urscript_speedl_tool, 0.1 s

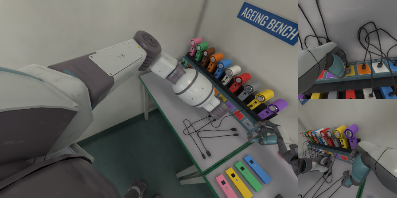R 519 627 241, -47 71 52, 74 0 67, 32, tips 24 22 136, 24 94 138, 9 54 92. L 456 695 467, 63 18 76, -1 -97 23, 0, tips 22 -46 152, 26 -67 155, 9 -56 79. Base. Camera 743, 0 82 57, 100 0 0

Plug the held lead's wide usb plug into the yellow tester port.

speedl(in_tool([0.000, 0.000, 0.000, 0.00, 0.00, 0.00]), a=5) # right
rq_move(187) # right
set_thumb([0.000, 0.000, 0.000]) # right
set_index([0.000, 0.000, 0.000]) # right
set_middle([0.000, 0.000, 0.000]) # right
speedl(in_tool([-0.004, -0.005, 0.007, -0.09, 0.00, 0.34]), a=5) # left
rq_move(255) # left
set_thumb([0.000, 0.000, 0.000]) # left
set_index([0.000, 0.000, 0.000]) # left
set_middle([0.000, 0.000, 0.000]) # left
set_base([0.000, 0.000, 0.00])
